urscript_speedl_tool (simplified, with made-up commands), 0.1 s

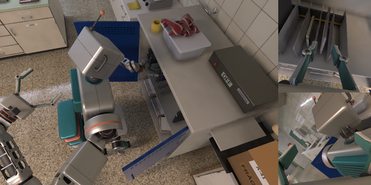R -386 611 420, 56 -4 83, 71 53 -46, 144. L 180 1164 911, 77 59 23, 29 0 -96, 41. Camera 1792, 2 86 52, 100 -3 0

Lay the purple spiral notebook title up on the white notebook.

right: speedl(in_tool([0.000, 0.000, 0.000, 0.00, 0.00, 0.00]), a=5)
right: rq_move(0)
left: speedl(in_tool([0.003, 0.001, 0.135, 0.00, 0.00, 0.00]), a=5)
left: rq_move(183)
